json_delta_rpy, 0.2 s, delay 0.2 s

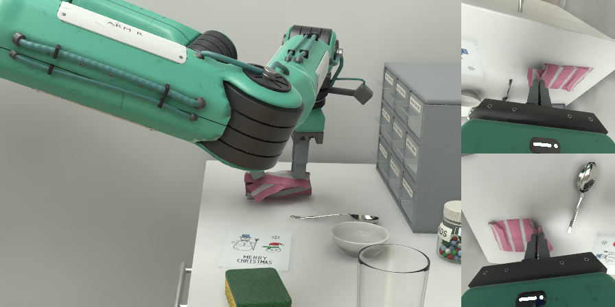R 719 -267 60, 11 15 -98, -63 -76 -18, 4. L 663 -223 61, 41 -14 -90, 65 74 18, 2. Camera -222 -1051 440, 68 68 -28, 71 -70 2

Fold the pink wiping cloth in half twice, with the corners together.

{"right": {"position": {"x": -0.6, "y": 0.0, "z": -0.5}, "grip": 0.05}, "left": {"position": {"x": 0.0, "y": -0.1, "z": 0.0}, "grip": 0.04}}
